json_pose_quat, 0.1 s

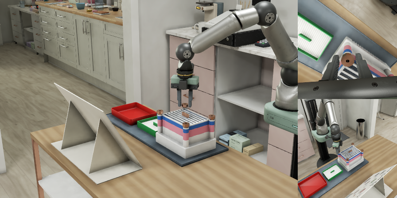R 585 -121 151, 0 0 -100, -64 77 0, 33. Base. Camera 1656 1224 771, -52 -79 -33, -83 56 -2
{"arm": {"position": [0.585, -0.121, 0.151], "rotation": [0.000, -0.343, 0.939, 0.001], "gripper": 0.033}, "base": [0.000, 0.000, 0.000]}

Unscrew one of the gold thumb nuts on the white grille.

{"arm": {"position": [0.585, -0.120, 0.151], "rotation": [0.000, -0.118, 0.993, 0.001]}}
